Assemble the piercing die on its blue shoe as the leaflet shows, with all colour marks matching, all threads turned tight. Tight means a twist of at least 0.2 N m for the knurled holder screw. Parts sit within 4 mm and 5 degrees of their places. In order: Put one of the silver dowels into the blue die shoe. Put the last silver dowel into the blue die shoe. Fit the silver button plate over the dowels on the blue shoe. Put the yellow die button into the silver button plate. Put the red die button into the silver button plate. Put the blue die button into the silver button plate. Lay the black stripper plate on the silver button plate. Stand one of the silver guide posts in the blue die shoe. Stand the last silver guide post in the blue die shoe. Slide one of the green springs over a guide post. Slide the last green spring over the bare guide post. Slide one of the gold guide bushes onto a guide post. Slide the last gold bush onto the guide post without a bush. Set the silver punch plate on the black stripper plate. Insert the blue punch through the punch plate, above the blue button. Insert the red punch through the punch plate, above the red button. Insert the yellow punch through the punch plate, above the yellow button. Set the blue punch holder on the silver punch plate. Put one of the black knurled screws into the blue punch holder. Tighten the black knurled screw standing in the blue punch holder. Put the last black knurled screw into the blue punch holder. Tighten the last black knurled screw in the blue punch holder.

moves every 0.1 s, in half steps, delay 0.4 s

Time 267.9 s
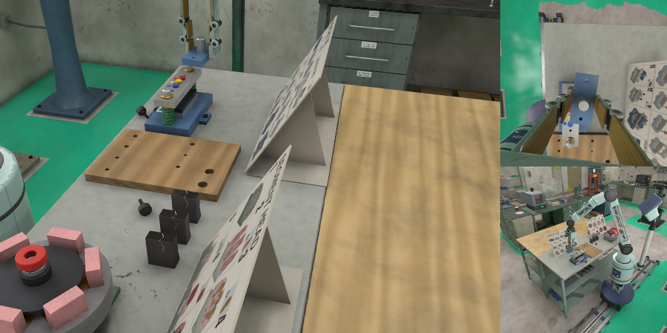C534 R468619570502600502595499468055e386465517

R493524493
R500510500
hold
hold
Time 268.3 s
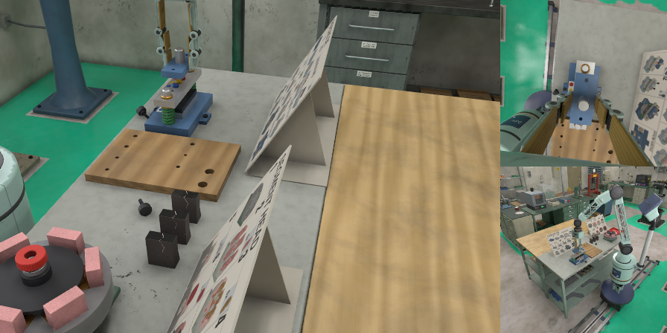C534 R456623557501600501597499477055e378461510

hold
hold
hold
R500500500
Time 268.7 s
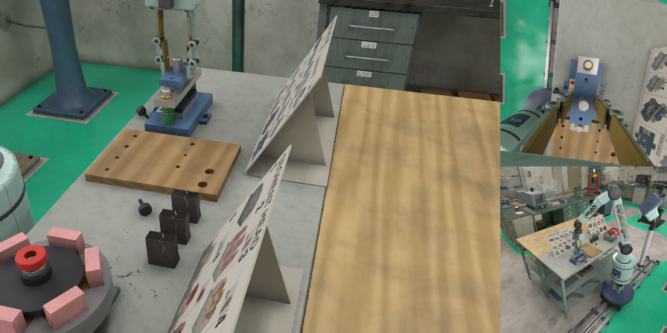C534 R455627556500600499597500477055e381463512

R501508498
R501510498
R498508499
R497506501
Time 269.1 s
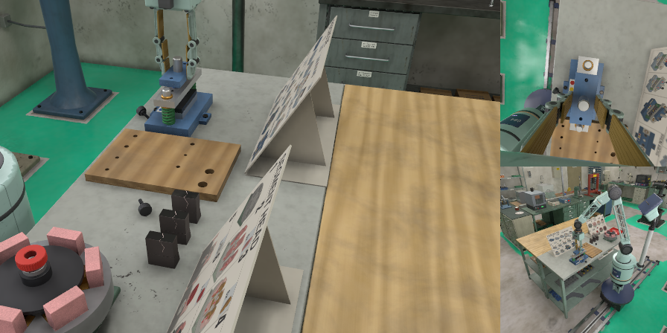C534 R455627556500600500597500477055e381462511

R500506500
R500502500
hold
hold
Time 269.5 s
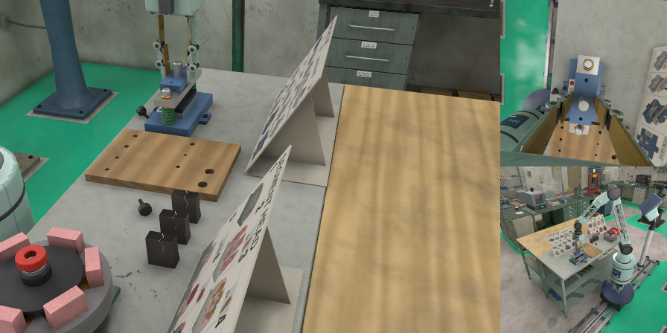C534 R455631556500600500597500477055e383463513

R500504500500500500512
hold
hold
hold
hold
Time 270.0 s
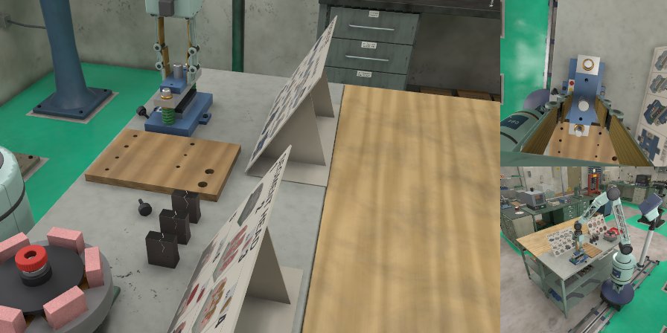C534 R455632556500600500597500477056e384464513

hold
R498474499
R500448500
R500424500
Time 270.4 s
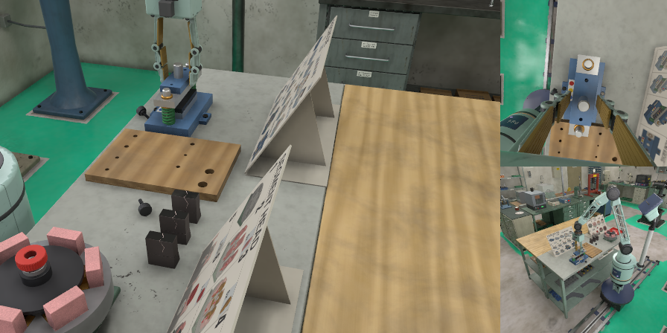C534 R455632556500600500597500477068e384464513

R502420501500498500476
R493428500496498502500
R487448502492494502500
R478472505475480506500
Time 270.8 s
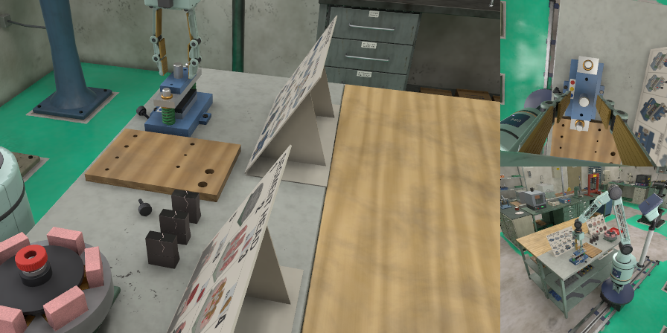C534 R455623556501600500597500477068e378461509

R469484504458466507500
R464498508450462504500
R464502506450464502500
R469502504458470500500
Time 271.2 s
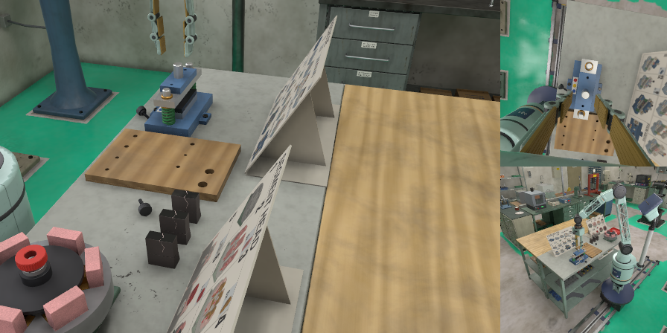C534 R453611556500600496598499481052e372459507

R478504505468476499500
R480502502472478499500
R479504503473480498500
R476510504473478495500
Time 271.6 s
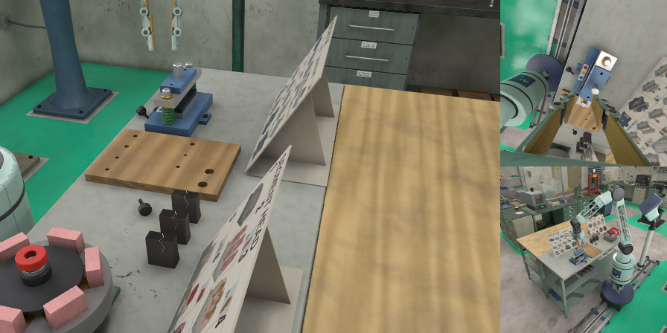C534 R446610557504593465600499508044e373462519

R474518505471476494500
R474526505470478491500
R474530505471478489500
R475530503473478490500
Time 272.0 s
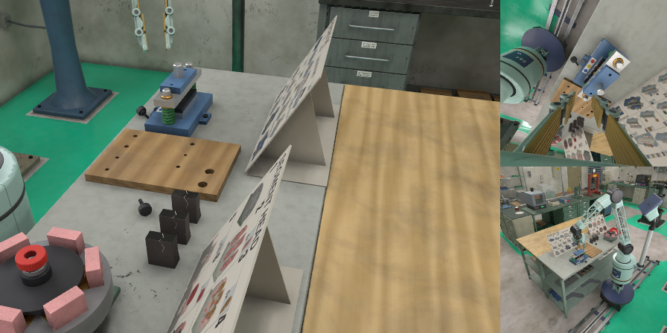C534 R441611558513584448597499524044e373465529

R476526504474478489500
R474528505472474485500
R465536507465468481500
R462540507463466477500
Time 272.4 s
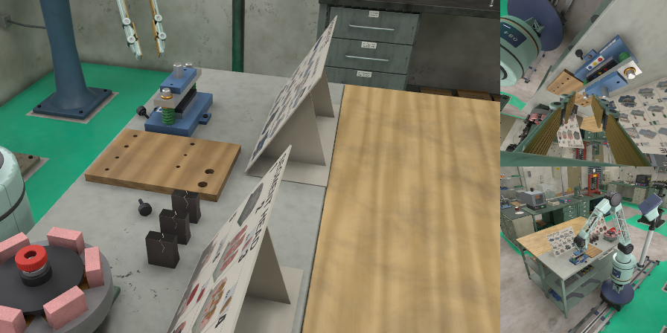C534 R435617559531569434591500542044e371470547

R469540509466466474500
R475542506474470477500
R482556503484484488500
R487568502495496497500
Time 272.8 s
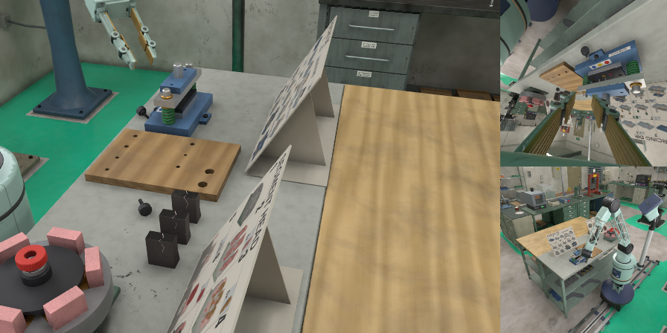C534 R429623560551550430581500559044e367477561

R496578500
R498572499
R502554501
R500530500502500504500
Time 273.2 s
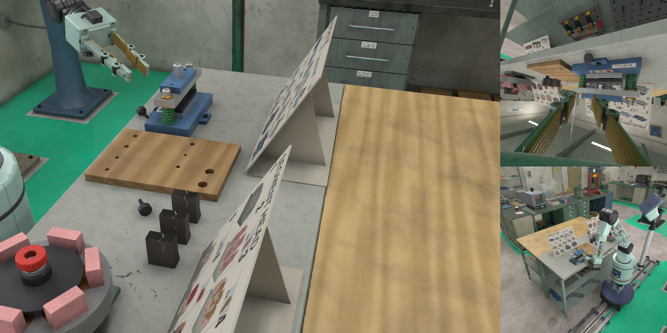C534 R424633561569529434569500573044e359493587

R498514499
hold
hold
hold
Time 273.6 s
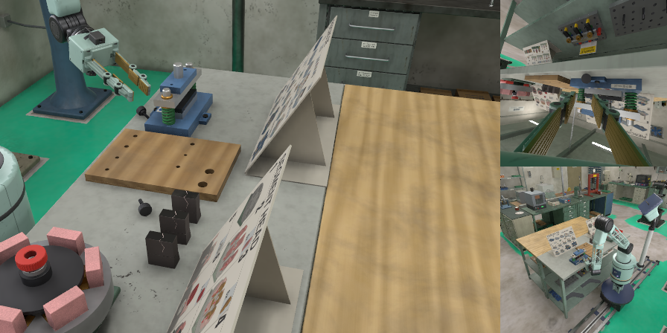C534 R424647561569529433569500572044e362505600

R502514501500498500500
R500530500
R499540502500498500500
R499540502
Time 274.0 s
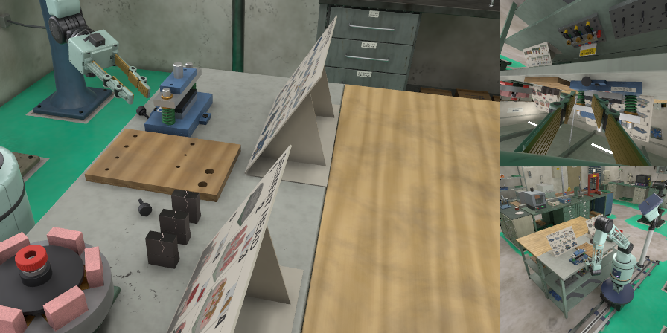C534 R424648561569530434569500572044e362506600

R500532500
R500524500
hold
R500504500
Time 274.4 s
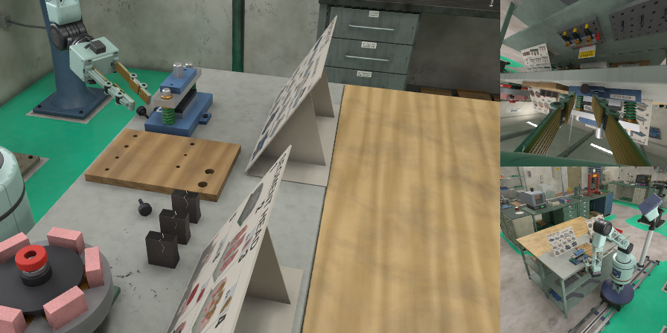C534 R424654561570529435568500573044e362511605

hold
R500500500502500501471
hold
R500500500500500500500
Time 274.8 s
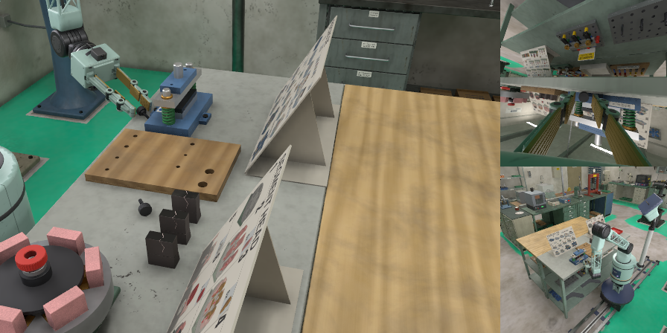C534 R424658561570529435568500573044e363515609

hold
hold
hold
hold
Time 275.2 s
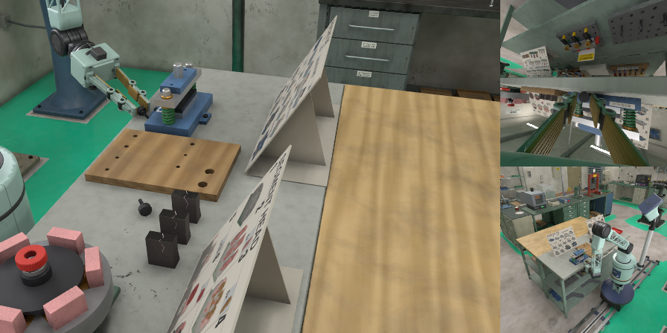C534 R424658561570530435568500573027e363515608

hold
R500476500
R500448500
R500424500
R501416498500500500500
R505414496502502501500
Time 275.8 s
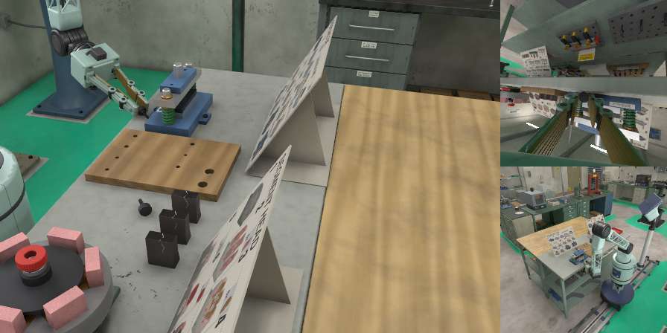C534 R424658561570530435568500573024e363515608

R511420493502502504500
R519436488510504511500
R523454486517506515500
R524460484521506520500
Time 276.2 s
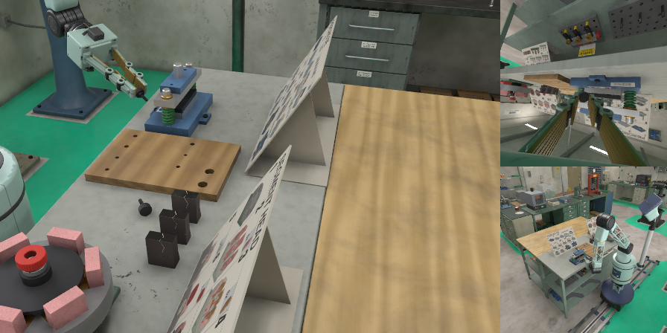C534 R424642561569532436568500573024e361501596

R523462486522506521500
R525460483524506522500
R530458481526506523500
R532456480529506525500
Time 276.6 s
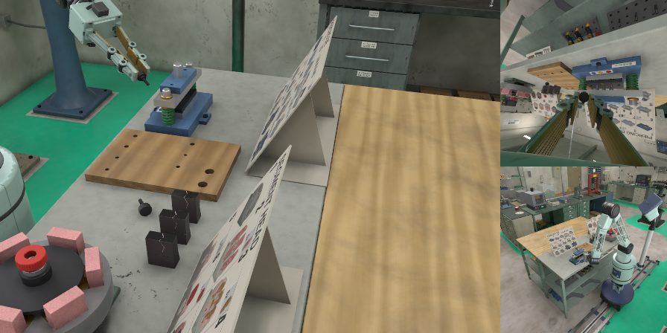C534 R428629559563545437571500571024e362483574

R530460481529508525500
R530468481530508523500
R530478481530506521500
R529482480528506520500
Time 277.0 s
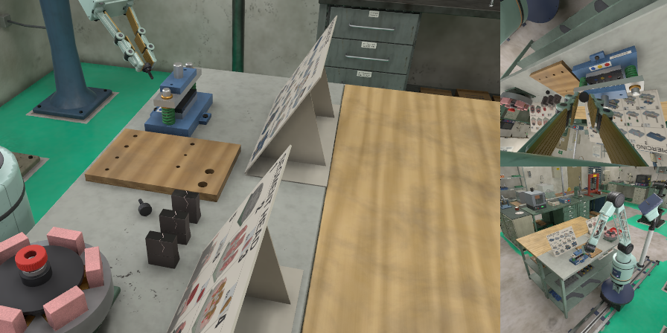C534 R434621555550566444574501567024e364469547

R529486483528506520500
R529490483528508520500
R529492480528508520500
R528492482529506518500
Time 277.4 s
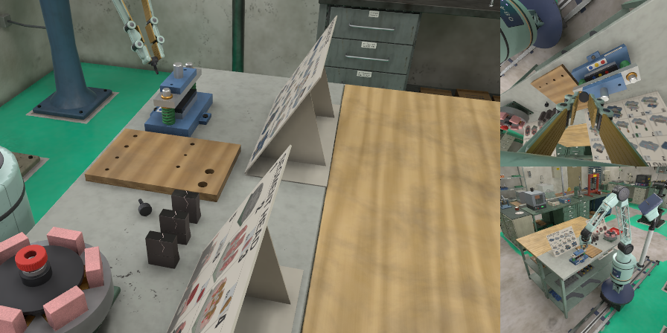C534 R440615551533584458578501563024e363460522

R524494484531506519500
R522496488531508519500
R522500488529508518500
R522510488520506513500
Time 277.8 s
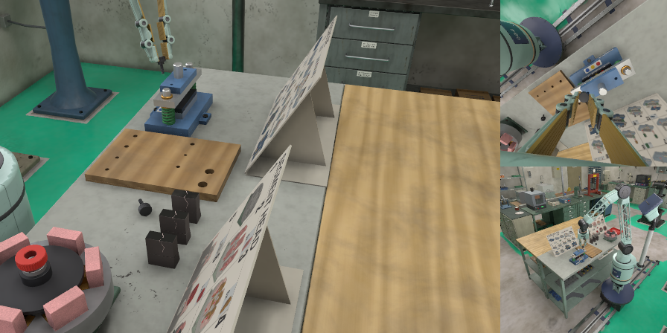C534 R446613547517595475581501558024e363458509

R519520488513502506500
R511526493
R505522496
R500514500
